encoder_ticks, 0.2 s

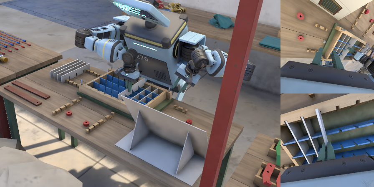R joints 125 9 -96 113 -86 83 104, 355 31 73, 0 0 -100, -1 -100 0, 4. L joints 113 86 -63 120 122 -93 -129, 369 347 208, 0 -43 -90, 19 -88 43, 30. Torso joints 390. Base. Camera 1591 933 960, -72 -48 -51, -58 81 5
3467,2147,958,3333,1074,2991,3232,4,3330,3027,1335,3414,3432,989,580,30,390,0,0,2048

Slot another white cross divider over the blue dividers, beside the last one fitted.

3461,2146,952,3333,1066,2987,3234,0,3330,3027,1335,3414,3432,989,580,30,390,0,0,2048
